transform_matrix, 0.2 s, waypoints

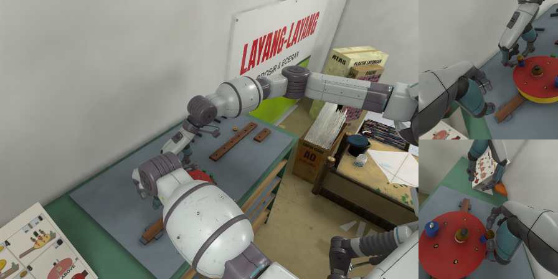R 849 186 951, -1 1 -100, 57 82 0, 13, tips 17 35 133, 34 80 134, 8 56 87. L 833 374 1002, -1 0 -100, -89 45 1, 34, tips 21 -31 153, 34 -85 154, 9 -86 154. Base. Camera 499 808 1677, 27 -73 -63, -92 -39 7
right matrix: -0.825 0.565 -0.007 0.849 0.565 0.825 0.007 0.186 0.010 0.002 -1.000 0.951; gripper: 0.013; thumb: 0.017 0.035 0.133; index: 0.034 0.080 0.134; middle: 0.008 0.056 0.087
left matrix: -0.450 -0.893 -0.014 0.833 -0.893 0.450 0.002 0.374 0.005 0.013 -1.000 1.002; gripper: 0.034; thumb: 0.021 -0.031 0.153; index: 0.034 -0.085 0.154; middle: 0.009 -0.086 0.154
base: 0.000 0.000 0.000

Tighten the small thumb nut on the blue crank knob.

right matrix: -0.824 0.566 -0.007 0.849 0.566 0.824 0.007 0.186 0.009 0.002 -1.000 0.951; gripper: 0.006; thumb: 0.008 0.040 0.133; index: 0.041 0.074 0.134
